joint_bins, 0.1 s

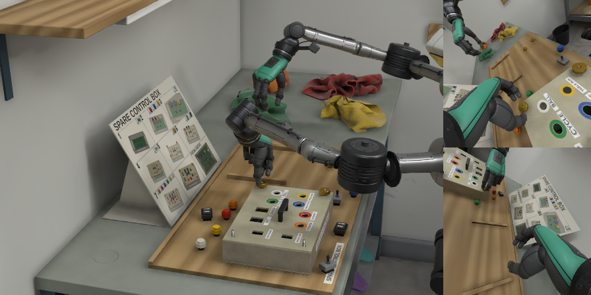R joints 108 39 -76 62 106 -76 -34, 662 -198 185, 0 -1 -100, 54 84 0, 37, tips 15 21 124, 23 72 125, 6 73 125, -10 40 66, -21 39 60. L joints 106 37 -87 67 124 -78 -64, 601 131 109, -1 0 -100, 3 100 0, 37, tips 15 -20 124, 24 -73 125, 6 -73 125, -10 -40 66, -22 -40 59. Torso joints 169. Base. Camera 162 1782 898, 29 -88 -38, -95 -31 -2

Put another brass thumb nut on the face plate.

128 128 128 128 128 128 128 98 128 128 128 128 128 128 128 128 128 128 128 128 128 128 128 128 128 128 128 128 128 128 99 128 128 128 128 128 128 128 128 128 128 128 128 128 128 128 128 128 128 128
